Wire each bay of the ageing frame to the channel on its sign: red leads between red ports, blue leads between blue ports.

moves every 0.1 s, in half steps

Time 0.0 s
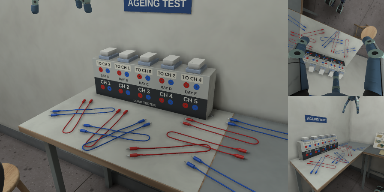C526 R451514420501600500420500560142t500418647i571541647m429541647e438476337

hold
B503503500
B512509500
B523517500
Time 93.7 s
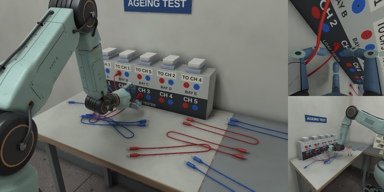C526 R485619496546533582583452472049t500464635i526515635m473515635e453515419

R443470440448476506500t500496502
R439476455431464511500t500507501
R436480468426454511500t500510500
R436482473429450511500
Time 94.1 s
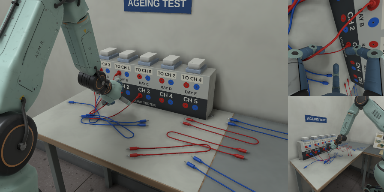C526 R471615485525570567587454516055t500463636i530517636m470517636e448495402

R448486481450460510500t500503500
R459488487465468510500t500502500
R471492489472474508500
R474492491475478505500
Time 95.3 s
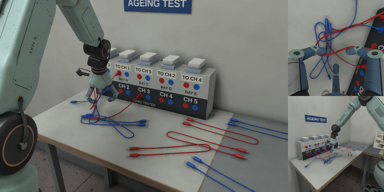C526 R454611477492595530571485568054t500465636i530519636m470517636e446491397

hold
hold
R518502500508516506500t500506497i494495496m506497496
R537500499515536510500t500512496i489493496m510494496
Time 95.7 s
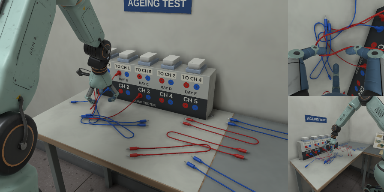C526 R455611477491594532575485565052t500466636i530517635m471517636e447491396

R554496498522552511500
R560496500526566509500
R562498500526574503500i496498500m504498500
R565500499524580499500t500502500
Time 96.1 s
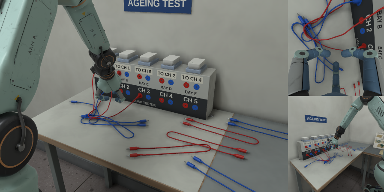C526 R468610478505587550596482521030t500476633i520511632m480512632e449489393

R567506501522582495500t500506498i497498498m503498498
R563514503519580493500t500511495i490495493m510494493
R557522503512578489500t500501499i496498498m504498498
R551530501503576487500t500497502i502501502m498501502
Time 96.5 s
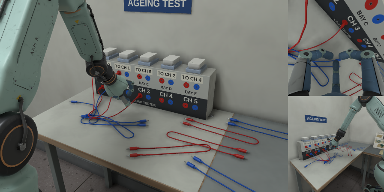C526 R481612478535579550592479468016t500484630i514508629m486508629e448492398

R544538497493572489500
R534546494488566493500
R525552489488552498500i502501501
R514552486492532501500
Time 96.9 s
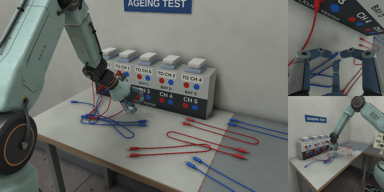C526 R491622475559578518561471426025t500479633i518510632m482510632e447504411

R507532488496516499500
hold
R500502500
hold
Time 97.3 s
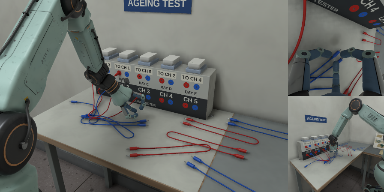C526 R492626473561578512555469423025t500479633i518510632m482510632e447507414

hold
hold
hold
R505508491499512502500t500502499i498499499m501499499
R511518483499522502500t500506497i493496496m506496496
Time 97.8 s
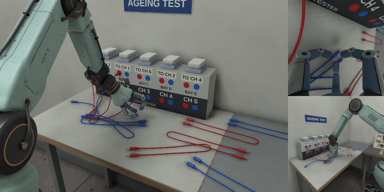C526 R493627472561579510553469421025t500480633i518510632m482510632e448508415

R515522482500526500500t500503499i497499499m503499499
R514522483500524500500t500506497i493496496m508496496
R507522488500514500500t500500501i500500501m501500501
R502526494500506500500t500497502i503501503m498501503
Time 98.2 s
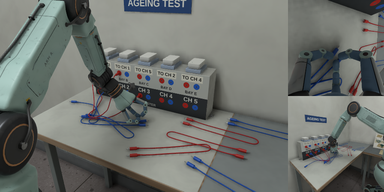C526 R495632468561579500540469413012t500485630i512507629m488507629e449512418

R501518498
R500508500
Rm496501502
hold
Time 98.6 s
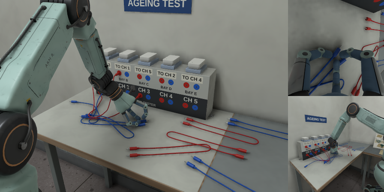C526 R495634468561579499539469413019t500481633i516509633m487509631e449514419

Rt500506500i495498500m502498502
hold
Ri495497500
Rt500504500i495497500m503497501
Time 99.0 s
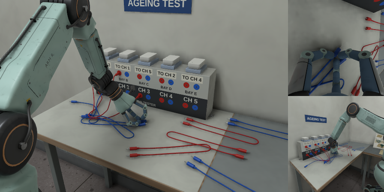C526 R495634468561579499539469413010t500487633i512507633m490507632e449514419

Rt500504500i495497499m503497500
Rt500504500i495497499m503497500
Rt500499500i495497500m499499500
Ri496498500
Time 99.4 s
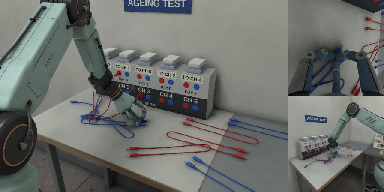C526 R495634468561579499539469413003t500489633i506504633m492507633e449514419

Ri496498500
Rt500504498i497498497m503497497
R502504501t500505497i496498496m505496496
Rm505496497
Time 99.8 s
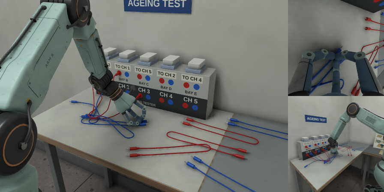C526 R495634468561579499539469413001t500489632i505502632m492506632e449514419

hold
hold
hold
R500498500
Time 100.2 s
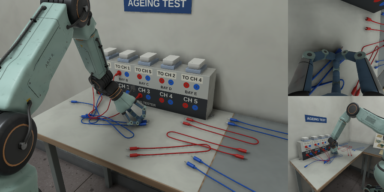C526 R495634468561579499539469413000t500490631i505502631m493505631e449514419

R500494500
R500492500
R500488500t500504501i497499501m503498501
R500486500
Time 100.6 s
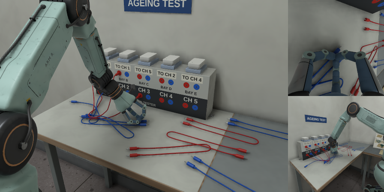C526 R495633468561579500539469413000t500491632i505502632m493504632e449512418

R500482500i496498501m503498501
R500480500t500506499i495498499m505497500
R500482500t500505497i495498496m504497497
R500490500t500509493i490494490m511494491
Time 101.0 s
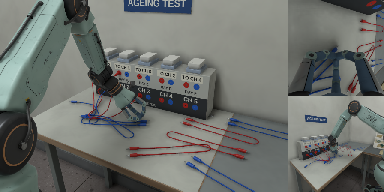C526 R495629468561579500539469413000t500492635i505503635m493504635e449510416

R502496501t500505496i496498495m505497496
Ri496497496
Rm504497497
Ri496497496
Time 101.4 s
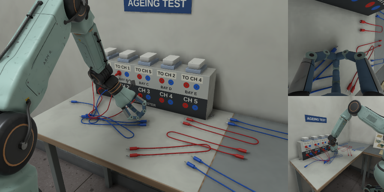C526 R495628468561579500539469413000t500493634i506504634m494504634e449510416

R498506506500504500500t500501498i498498497m502498498
R497514516500510500500t500494499i505502498m495502499
R497514516500510500500t500487500i512506498m489506499
Rt500487501i513507500m488507500
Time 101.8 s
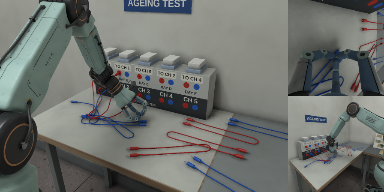C526 R495630471561579496534469411013t500484633i512507632m487507632e448513418

Rt500491499i510505500
Rt500497499i504503500
Ri501501500
hold
Rm501500500
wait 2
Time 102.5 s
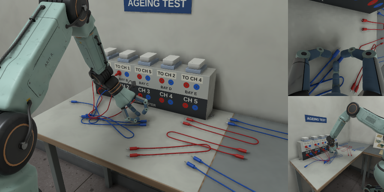C526 R495630471561579496534469411026t500479633i519511633m482511633e448513419

R502508494
R505516488
R506520487500498500500
R506516492
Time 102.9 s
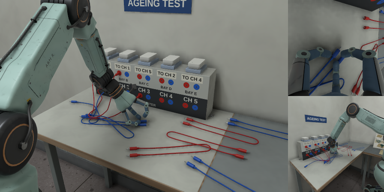C526 R496633469561579497535469411026t500479633i519511633m482510633e449514419

R502510510
R499504530
R497502541
R497502539m498499500
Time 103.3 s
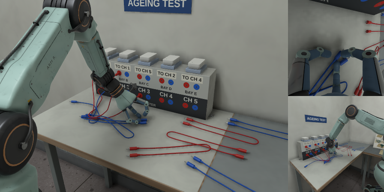C526 R496634475561579496535469412026t500479633i519511633m483512633e449517421

R498500524m498498500
R500500510501500498500
R499490502
R498482499m499497500
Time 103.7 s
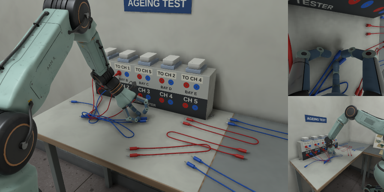C526 R495633477562579497535469411027t500479633i519511633m481510633e448518422

hold
Rm501500500
R500500500m501501500
hold
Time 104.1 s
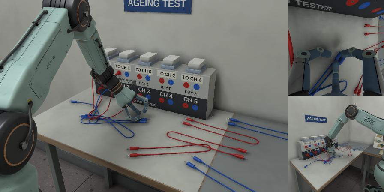C526 R495632477562579497535469411026t500479633i519511633m482510633e448517421

hold
hold
R501472498504496498500t500498500i502501500m498502500
R501446496510492498500t500488502i512507504m487508504
